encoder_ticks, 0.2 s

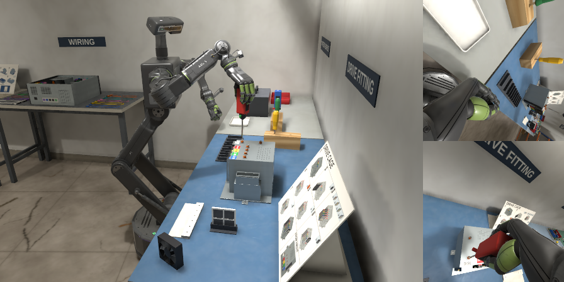R joints 87 78 -55 104 64 -103 55, 442 -476 344, 0 2 -100, 77 -64 -1, 36, tips 14 19 125, 22 69 125, 5 70 125, -12 61 121, -28 65 109. L joints 76 74 -123 131 -141 -2 -24, 307 95 111, -1 -100 4, -53 4 85, 0, tips 15 -44 124, 21 -54 126, 4 -51 125, -13 -51 121, -28 -53 109. Torso joints 420. Base. Camera 372 -1775 676, -5 93 -37, 100 4 -3
3040,2933,1425,3236,2777,874,2675,36,14,19,125,22,69,125,5,70,125,-12,61,121,-28,65,109,2908,2891,649,3540,442,2025,1771,0,15,-44,124,21,-54,126,4,-51,125,-13,-51,121,-28,-53,109,420,0,0,2048

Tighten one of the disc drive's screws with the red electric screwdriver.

3026,2939,1421,3244,2776,889,2684,21,16,60,110,21,46,117,5,53,118,-12,58,120,-28,65,109,2908,2891,648,3540,442,2025,1771,0,15,-48,123,21,-51,125,4,-50,125,-13,-51,121,-28,-53,109,420,0,0,2048
